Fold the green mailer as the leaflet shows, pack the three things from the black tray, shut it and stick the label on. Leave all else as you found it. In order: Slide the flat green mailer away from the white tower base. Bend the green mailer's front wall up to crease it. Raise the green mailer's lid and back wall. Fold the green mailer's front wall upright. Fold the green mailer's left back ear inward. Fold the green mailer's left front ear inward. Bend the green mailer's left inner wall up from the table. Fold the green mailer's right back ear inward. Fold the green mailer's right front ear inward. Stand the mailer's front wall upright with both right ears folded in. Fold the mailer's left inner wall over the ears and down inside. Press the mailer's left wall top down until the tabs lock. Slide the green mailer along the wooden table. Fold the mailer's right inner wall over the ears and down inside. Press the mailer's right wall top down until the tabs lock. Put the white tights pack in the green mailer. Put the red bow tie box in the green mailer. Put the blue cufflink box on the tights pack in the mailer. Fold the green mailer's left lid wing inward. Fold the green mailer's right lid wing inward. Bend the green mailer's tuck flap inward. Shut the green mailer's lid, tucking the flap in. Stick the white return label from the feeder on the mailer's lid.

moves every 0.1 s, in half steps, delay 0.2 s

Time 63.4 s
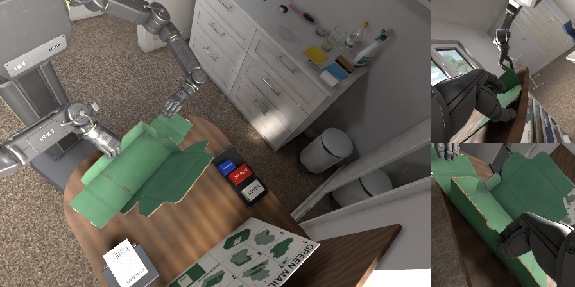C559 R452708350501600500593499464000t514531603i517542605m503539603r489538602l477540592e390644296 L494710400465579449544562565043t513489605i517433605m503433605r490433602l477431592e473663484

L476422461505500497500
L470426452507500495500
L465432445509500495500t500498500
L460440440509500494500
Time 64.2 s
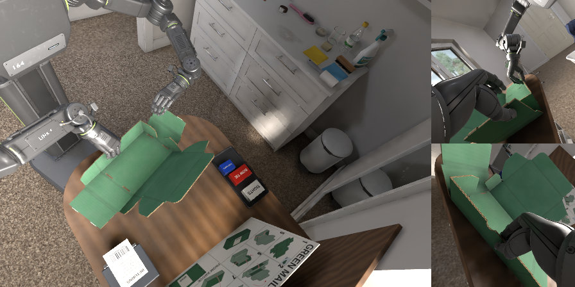C559 R452709350502600500593498465000t514531603i517541604m503539603r489538602l477540592e390644296 L485688386469584455547554570043t513489605i517433605m503433605r490433602l477431592e477655483

L473486459
L495496493t500497500
L519508530495500503500
L539520558
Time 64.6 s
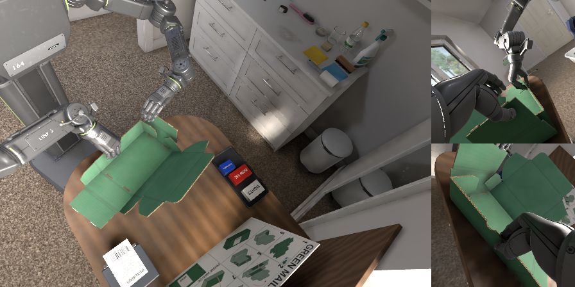C559 R452709350502600500593498465000t514531603i517541604m503539603r489538602l477540592e390644296 L479685377471586459548550572042t513488604i517433605m503433605r490433602l477431592e480654479

L546532571495500503500
L548540573
L548542573t499500500e487496528
L553536578502500498500e490492525
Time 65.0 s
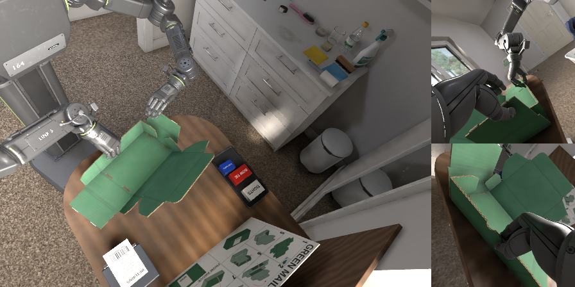C559 R452709350502600500593498465000t514531603i517541604m503539603r489538602l477540592e390644296 L484688385470585456548553570040t513486604i517433605m503433605r490433602l477431592e477655484

L560526584t499501500e492486523
L561508582509496495500t500502500
L551488566514490492500
L528470535520482489500
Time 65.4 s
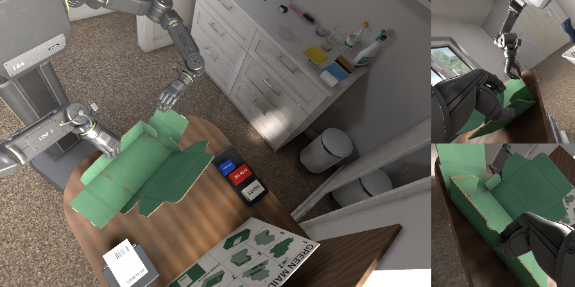C559 R452709350502600500593498465000t514531603i517541604m503539603r489538602l477540592e390644296 L493693398471585457548552571041t512486604i517433605m503433605r490433602l477431592e475653488

L496456497526474488500
L473454469528466489500t500495500i500505500m500504500r500505500l500504500
L458462452528460491500
L452476449526456492500i500505500m500505500r500505500l500504500
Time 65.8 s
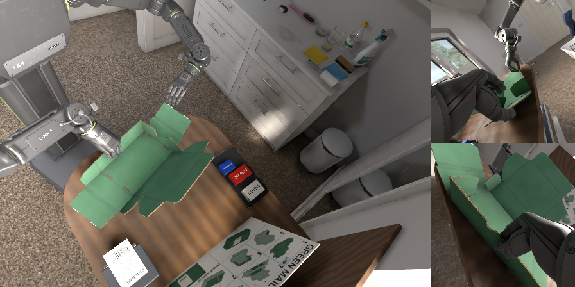C559 R452709350502600500593498465000t514531603i517541604m503539603r489538602l477540592e390644296 L498689403479591464543541581042t512488604i517433605m503433605r490433602l477431592e474647494

L450490449523454494500t500496500i500505500m500504500r500505500l500504500
L448500450521454496500m500504500
L448506450519454497500t501493499i500503499m500501500r500502500l500503500
L448510450518454499500t500500501i500501500m500501500l500501500
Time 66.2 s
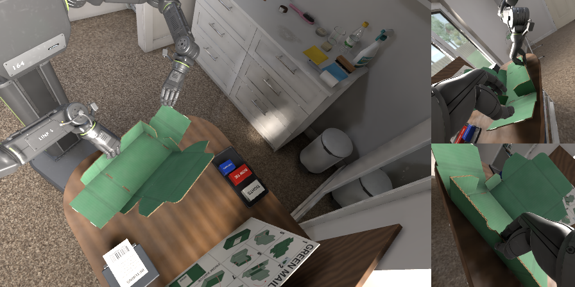C559 R452709350502600500593498465000t514531603i517541604m503539603r489538602l477540592e390644296 L491686396491597476523526594030t512482604i517440605m503439605r490440602l477437592e474643495

L448512450518452499500t500495500i500503500m500501500l500501500
L450514449518452499500t501486496i500508498m500505499
L452514449518450499500t500501500i500499500m500501500
L454516449518450501500e531536426
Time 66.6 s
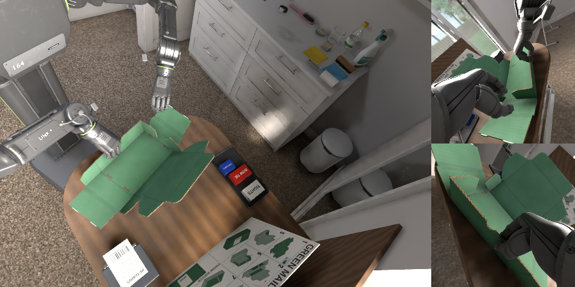C559 R452709350502600500593498465000t514531603i517541604m503539603r489538602l477540592e390644296 L482688389497599486499514599023t513478604i517443605m503441605r490441602l477439592e477644490

L456518450518450503500m500498501
L458520450518450503500
L458524450517450505500
L458526450517450507500e523528390
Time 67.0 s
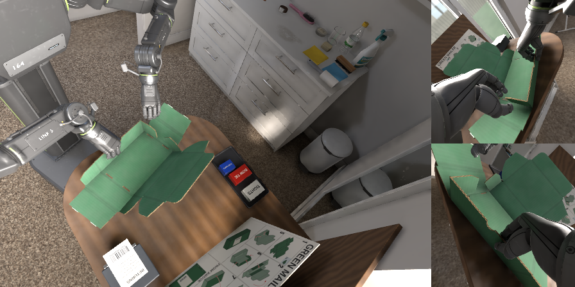C559 R452709350502600500593498465000t514531603i517541604m503539603r489538602l477540592e390644296 L475691381499600496473503596025t513479604i517442605m503442605r490441602l477439592e482651478

L458526450517450507500e524508384
L467522458515460507500e521492402
L478514474510474504500e513492435
L490506488
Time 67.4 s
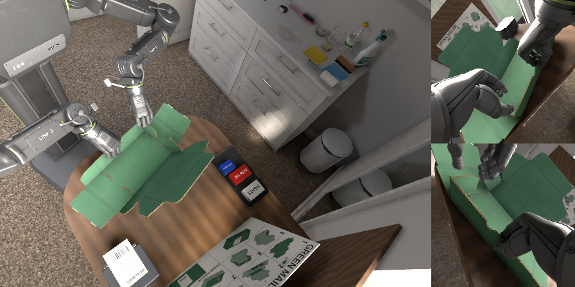C559 R452709350502600500593498465000t514531603i517541604m503539603r489538602l477540592e390644296 L468696374495600505448493585026t513480604i517442605m503441605r490441602l477439592e485654460

hold
hold
hold
L504522499e500498500
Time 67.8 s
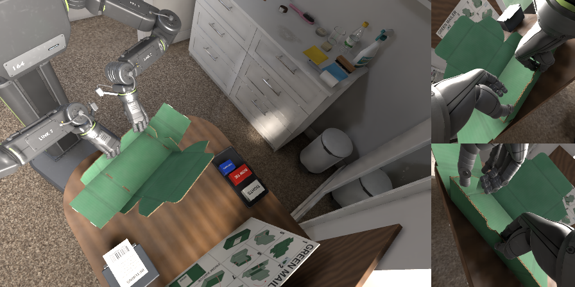C559 R452709350502600500593498465000t515531603i517541604m503539603r489538602l477540592e390644296 L466697372494599508441490580026t513480604i517442605m503441605r490441602l477439592e486653457

L509544497e500496498
L513564496e502492498
L513566496e501494492
L509548497e501496494
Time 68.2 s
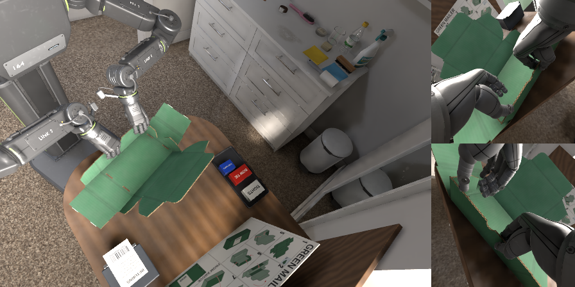C559 R452709350502600500593498465000t515531603i517541604m503539603r489538602l477540592e390644296 L467702371493599508441490580026t513480604i517442605m503441605r490441602l477439592e486653456

hold
Lt499497500
Li500502501m500503500r500503500l500502500
Li500504501m500505500r500505500l500505500
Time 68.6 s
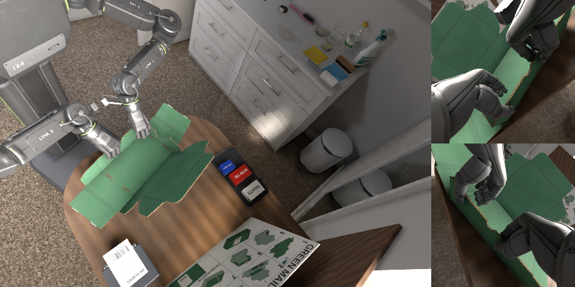C559 R452709350502600500593498465000t515531603i517541605m503539603r489538602l477540592e390644296 L468708371493599508441490580028t513482605i517442605m503441605r490441602l477439592e486652456

Lt500498500i500505500m500505500r500505500
Li500507500m500505500r500506500l500505500
Li500507500m500505500r500505500l500505500
Li500506500m500505500r500506500l500506500
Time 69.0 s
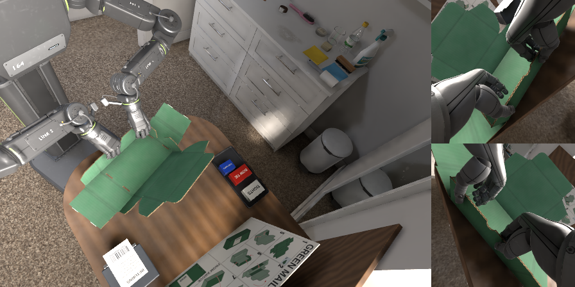C559 R452709350502600500593498465000t515531603i517541605m503539603r489538602l477540592e390644296 L468708371494599508441490580023t513483605i517447606m503447605r490447602l477444592e486652456

Lt499497499i500507499m500506499r500506500l500506500
Li500507499m500506499r500506500l500506500
Lm500505500r500506500l500506500
Lm500504501
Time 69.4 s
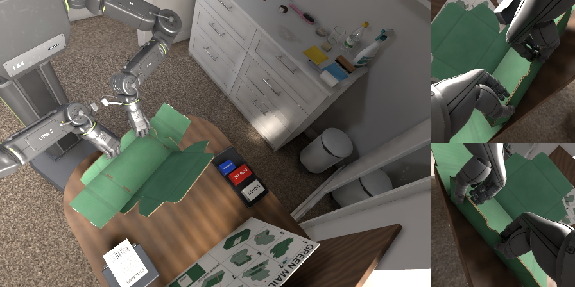C559 R452709350502600500593498465000t515531603i517541605m503539603r489538602l477540592e390644296 L468708371494599508441490580015t513483605i517455605m503454605r490454603l477452592e486652456

Lt500492499i500501499m500499500r500504500l500505500
Lt501481496i500506497m500501498
Lt502470490i499512494m500504496
Lt503465485i499514493m501507496
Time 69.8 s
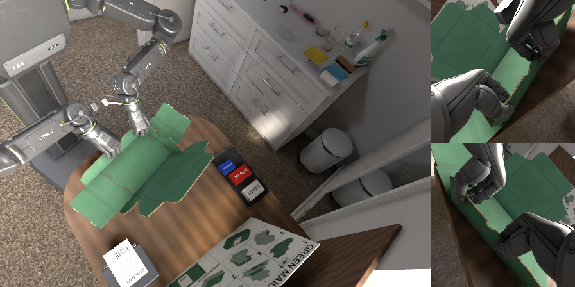C559 R452709350502600500593498464000t515531603i517541605m503539603r489538602l477540592e390644296 L468708371494599508441490580009t513480604i517460604m503456605r490459603l476458592e486652456

Lt503471486i498513492
Lt503471486i498517492m500505499r500502500l500502500
L498500498502500500500i498518491
Lt503471486m500503499
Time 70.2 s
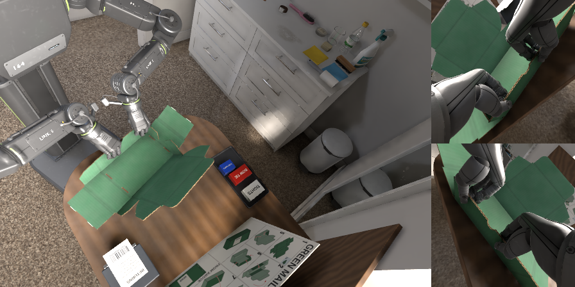C559 R452709350502600499593498464000t515531603i517542605m503539603r489538602l477540592e390644296 L468708371494599508441490580000t513472603i517460604m504462601r490460603l476458592e486652456

Li498519490
hold
hold
hold
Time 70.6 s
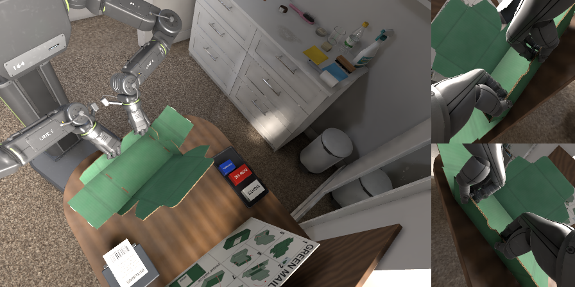C559 R452709350502600500593498464000t515531603i517542605m503539603r489538602l477540592e390644296 L468708371494599508441490580000t514472603i517461604m504464602r490462603l476460592e486652456

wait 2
R496512501t501521491i499487494m501496498 L498502498
R496504501t500508497i500495498m500499499e508488501 L498512498
R496496501t500499500i499500500m500501500r500501500l500501500e508480499 L498520498
R496494501i499501500r500502500l500502500e508478499 L498520498t501471486
Rt499498500i500501500m500502500r500503500l500503500e504490501 L498520500
Rt500497500i500501499m500502500r500503500l500503500 Lt503469485i498515492
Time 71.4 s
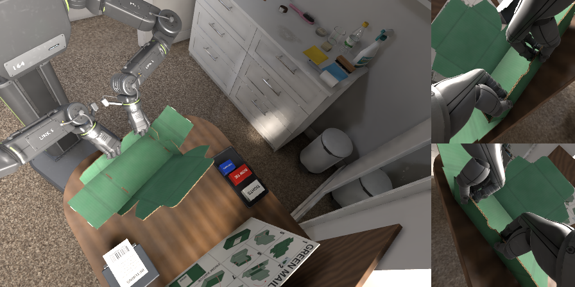C559 R452708350501600500593498464001t515530603i517545606m504541604r489539602l477540592e391642296 L469708371494600508441490580000t514473603i517462604m504464601r490462603l476460592e486652456

R498492500t499494500i500506499m499507500r500507500l499507500
R500454498t499489501i500511498m499517501r500515501l499518500
R499414492500494500500t498489501i500517499m500513501r499518501l500518500e486446485
R499402469500482498500t499494501i500511500m500511501r500512500e457430470
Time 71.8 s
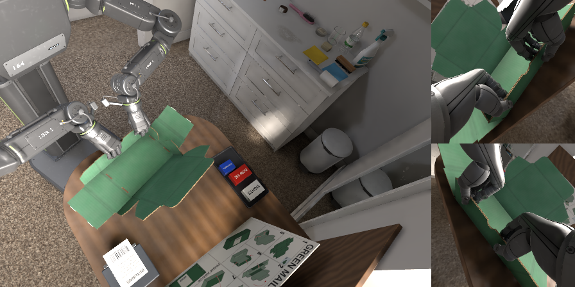C559 R451706350501600500593499464014t514524603i517551605m503549604r489547602l476549592e391640296 L469709371494600508441490580000t515473603i517462604m504464601r490462603l476460592e486652456

R495418446501466496500t499498501i500504501r501507499l501506500e422428458
R495444426501456494500r501503499e398446456
R494464418501450494500l500501500e389458460 Le498508498
R495476414501448494500e392466469
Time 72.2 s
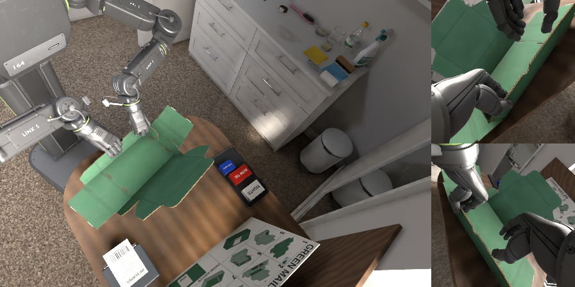C559 R451693343503600500598498478030t513518605i517561605m503560605r490560602l477563592e382630290 L469709371494600508441490580000t515473603i517462604m504465601r490462603l476460592e486652456

R495482414499448492500e404466479
R495484414499448492500e415464485
R495486414499448492500e430466492
R495484414501448492500e446462497
